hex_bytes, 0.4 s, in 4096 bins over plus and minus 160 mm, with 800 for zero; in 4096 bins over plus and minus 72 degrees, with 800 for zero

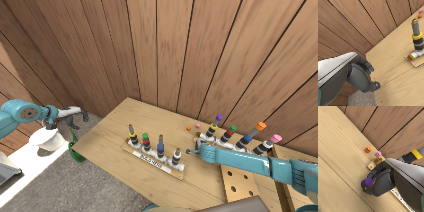R 246 671 310, 0 100 0, 34 -1 94, 24, tips 15 28 125, 21 66 125, 4 67 125. L -404 443 343, 0 100 1, -30 1 -95, 36, tips 15 -21 125, 21 -72 126, 4 -73 126. Base. Camera 700, 0 68 73, 100 0 0

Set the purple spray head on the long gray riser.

80580B7F4800800800EC180181C7F28007EB7FE8007F07F88008008008008008009F3800800800800800800800800800800800800
